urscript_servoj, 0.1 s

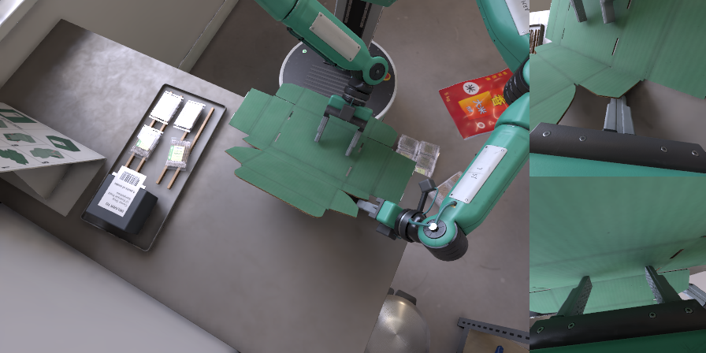R joints 109 -9 -122 99 -126 76 -54, 594 117 798, 79 -6 -62, 7 100 0, 80. L joints 90 34 -102 49 -36 86 -171, 727 241 811, -23 -68 -70, -9 73 -68, 0. Torso joints 464. Base. Camera 967 138 1588, -26 -19 -95, -41 91 -7
servoj([1.9057, -0.1519, -2.1376, 1.7347, -2.2040, 1.3276, -0.9482]) # right
rq_move(70) # right
servoj([1.5656, 0.5878, -1.7860, 0.8596, -0.6352, 1.4971, -2.9828]) # left
rq_move(255) # left
set_torso([0.464])
set_base([0.000, 0.000, 0.0000])

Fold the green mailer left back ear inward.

servoj([1.8965, -0.1517, -2.1418, 1.7273, -2.1916, 1.3173, -0.9629]) # right
servoj([1.5638, 0.5844, -1.7855, 0.8528, -0.6339, 1.4999, -2.9856]) # left
set_base([0.000, 0.000, -0.0001])
